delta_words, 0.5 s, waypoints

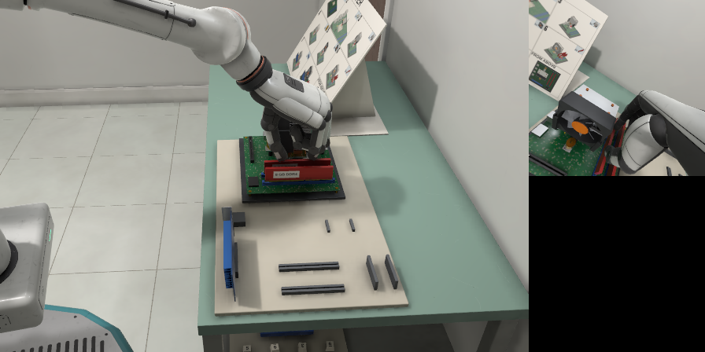R 65 558 859, 1 100 9, 100 -2 6, 22, tips 22 36 176, 22 97 178, 9 62 106, -14 57 94, -30 55 85. Base. Camera 644, 0 58 81, 100 0 0

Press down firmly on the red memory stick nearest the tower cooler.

R left 1 down 17 tipright 1 close 22t501511498i501489497m500499497r500500498l500500498 B500500500
